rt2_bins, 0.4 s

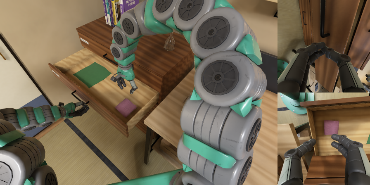R 550 -55 903, 0 0 -100, 79 61 0, 41, tips 0 -30 145, 12 28 146, -12 28 147. L 607 199 726, 50 -64 -58, 36 -45 81, 0, tips 0 2 144, 12 -4 146, -12 -3 146. Camera 26 -15 1488, 64 -12 -76, -19 -98 0

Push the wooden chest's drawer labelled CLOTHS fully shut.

0 128 129 128 128 128 128 172 128 128 128 128 128 128 128 128 128 151 98 120 127 128 128 255 128 132 129 128 124 129 128 124 129
